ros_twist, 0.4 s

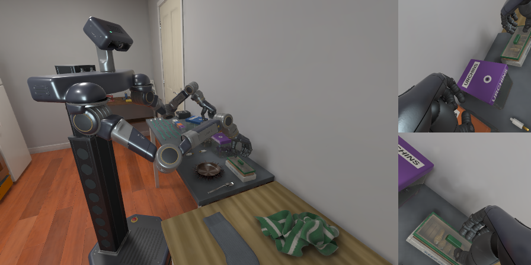R 633 78 108, 3 1 -100, 83 55 3, 24, tips 15 27 124, 21 66 126, 4 66 126, -13 65 122, -28 66 109. L 459 321 192, 0 0 -100, -100 1 0, 6, tips 17 -32 106, 18 -63 108, 6 -43 74, -10 -40 66, -21 -39 59. Base. Camera 531 -767 559, -12 92 -37, 99 13 1

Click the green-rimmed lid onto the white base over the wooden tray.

right_twist: {linear: {x: -0.146, y: -0.076, z: 0.154}, angular: {x: 0.00, y: 0.00, z: 0.00}}
right_gripper: {position: 0.024}
right_thumb: {thumb_x: 0.000, thumb_y: 0.000, thumb_z: 0.000}
right_index: {index_x: 0.000, index_y: 0.000, index_z: 0.000}
right_middle: {middle_x: 0.000, middle_y: 0.000, middle_z: 0.000}
right_ring: {ring_x: 0.000, ring_y: 0.003, ring_z: 0.000}
right_little: {little_x: 0.000, little_y: 0.000, little_z: 0.000}
left_twist: {linear: {x: 0.000, y: 0.000, z: 0.000}, angular: {x: 0.00, y: 0.00, z: 0.00}}
left_gripper: {position: 0.006}
left_thumb: {thumb_x: 0.000, thumb_y: 0.000, thumb_z: 0.000}
left_index: {index_x: 0.000, index_y: 0.000, index_z: 0.000}
left_middle: {middle_x: 0.000, middle_y: 0.000, middle_z: 0.000}
left_ring: {ring_x: 0.000, ring_y: 0.000, ring_z: 0.000}
left_little: {little_x: 0.000, little_y: 0.000, little_z: 0.000}
cmd_vel: {linear: {x: 0.000, y: 0.000}, angular: {z: 0.000}}
